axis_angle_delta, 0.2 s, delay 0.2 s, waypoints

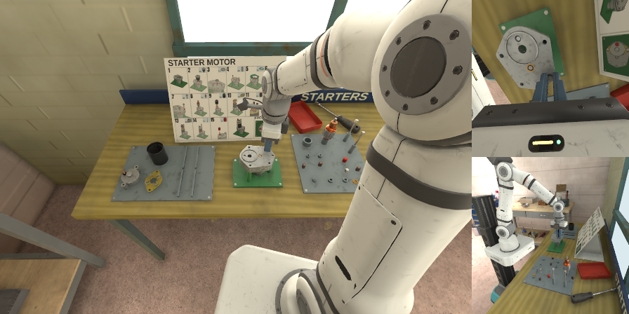R 443 168 105, 1 0 -100, 100 4 1, 9. Camera -3 168 605, 60 14 -79, 23 -97 0

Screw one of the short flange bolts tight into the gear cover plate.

position: 0.0 0.0 0.0; rotation: 0.00 0.01 -1.00 35.2; gripper: 0.0
